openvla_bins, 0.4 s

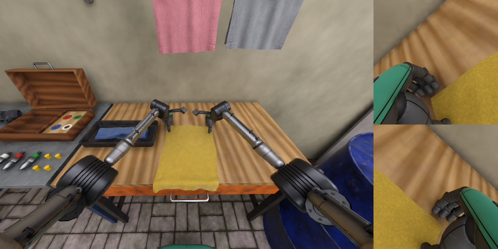R 128 17 728, 1 76 65, -1 -65 76, 51, tips 15 14 124, 21 80 125, 4 80 125, -12 81 121, -28 83 109. L -100 10 736, 0 77 64, 0 64 -77, 51, tips 15 -14 124, 21 -80 125, 4 -80 125, -13 -81 122, -27 -83 109. Base. Head 0 34. Camera 1311, 0 -75 -66

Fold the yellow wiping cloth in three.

128 130 129 126 129 129 137 128 128 128 128 128 128 128 128 128 128 128 128 128 128 128 128 129 129 128 128 128 138 128 128 128 128 128 128 128 128 128 128 128 128 128 128 128 128 128 128 128 128
